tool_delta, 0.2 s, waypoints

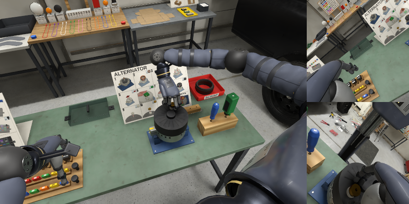R 61 595 567, 0 100 -1, 43 -1 -90, 40, tips 15 19 125, 24 75 125, 6 74 125, -10 40 66, -21 39 60. L -283 483 237, 0 100 0, 28 0 -96, 96, tips 15 12 123, 24 -106 124, 6 -106 125, -10 -40 66, -22 -39 59. Base. Camera 804, -3 71 70, 100 4 0

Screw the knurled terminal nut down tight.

R501500501501500499500t500500500i500501500m500500500r500500500l500500500 L501500500t500499500i500500500m500499500r500500499l501501499 B500500500
